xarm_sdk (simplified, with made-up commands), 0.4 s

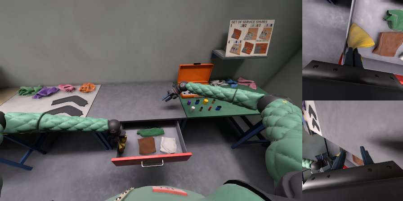R 806 -194 928, 1 71 -70, 26 -68 -68, 46. L 518 208 791, 0 1 -100, -2 -100 -1, 4. Base. Head -5 44. Camera 146 -8 1580, 71 -6 -70, -9 -100 0
right.set_servo_cartesian([805.9, -193.5, 928.3, -135.8, -11.0, 10.2])
right.set_gripper_position(352)
left.set_servo_cartesian([518.3, 208.0, 791.3, -179.4, 0.1, -1.0])
left.set_gripper_position(29)
base.move(0.0, 0.0, 0.0)
head.move(-5.0, 43.9)

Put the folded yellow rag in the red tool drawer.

right.set_servo_cartesian([805.8, -193.5, 928.5, -135.8, -11.1, 10.2])
left.set_servo_cartesian([518.3, 204.7, 768.0, -175.4, 0.0, -1.0])
left.set_gripper_position(45)
head.move(-5.1, 44.0)
